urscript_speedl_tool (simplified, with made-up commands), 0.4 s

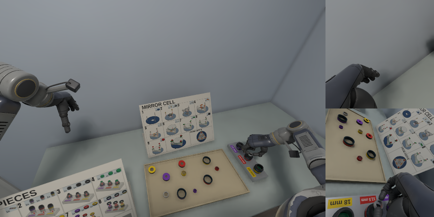R 447 641 419, -1 100 0, -93 0 37, 7, tips 17 31 107, 18 61 109, 6 45 64, -10 42 57, -22 41 52. L -332 352 382, 0 100 0, 24 0 -97, 96, tips 15 12 123, 21 -106 124, 4 -106 125, -13 -107 122, -28 -104 102. Base. Camera 717, 0 63 78, 100 0 0

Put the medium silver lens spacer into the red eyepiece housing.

right: speedl(in_tool([-0.027, -0.005, 0.030, 0.00, -0.01, 0.09]), a=5)
right: rq_move(255)
right: set_thumb([0.000, 0.000, 0.000])
right: set_index([0.000, 0.000, 0.000])
right: set_middle([0.000, 0.000, 0.000])
right: set_ring([0.000, 0.000, 0.000])
right: set_little([0.000, 0.000, 0.000])
left: speedl(in_tool([0.000, 0.000, 0.000, 0.00, 0.00, 0.00]), a=5)
left: rq_move(0)
left: set_thumb([0.000, 0.000, 0.000])
left: set_index([0.000, 0.000, 0.000])
left: set_middle([0.000, 0.000, 0.000])
left: set_ring([0.000, 0.000, 0.000])
left: set_little([0.000, 0.000, 0.000])
set_base([0.000, 0.000, 0.000])
